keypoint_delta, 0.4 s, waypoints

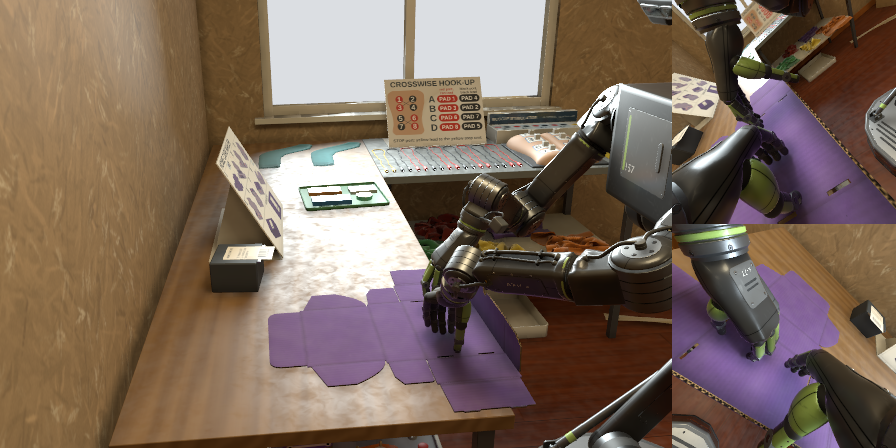R 247 632 1238, 23 97 3, -97 24 -11, 96, tips 15 -14 122, 21 106 124, 4 107 125, -13 107 122, -28 104 102. L 218 669 1126, -1 100 0, 10 0 -99, 52, tips 15 -13 124, 22 -81 126, 4 -80 125, -12 -81 122, -27 -83 109. Base. Camera 1447, -1 36 93, 100 2 0

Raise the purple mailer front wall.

R518527503501499500502500500t501503501i500500499m500500500r500500499l500500500 L502513498498499514502500484t496496499i499502500m500500501r500500500l500500500 B500500500
